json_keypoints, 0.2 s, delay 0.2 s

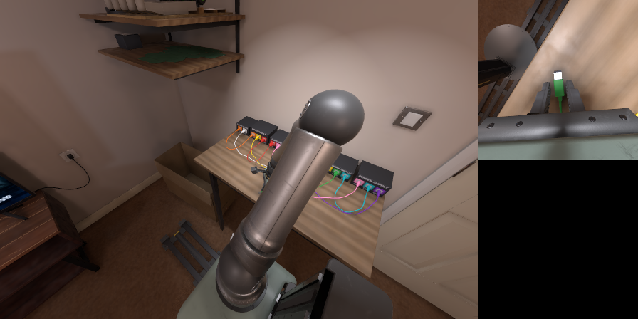R 163 -348 14, 13 11 -98, 63 -78 0, 25. Base. Camera -17 86 683, 44 -56 -70, -79 -61 0
{"arm": {"points": [147.0, -361.6, 131.9, 148.8, -330.7, 13.8, 177.1, -365.6, 13.6]}, "base": [0.0, 0.0, 0.000]}

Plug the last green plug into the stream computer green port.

{"arm": {"points": [148.0, -362.6, 131.9, 157.5, -341.4, 13.8, 170.3, -357.2, 13.7]}, "base": [0.1, 0.0, 0.000]}
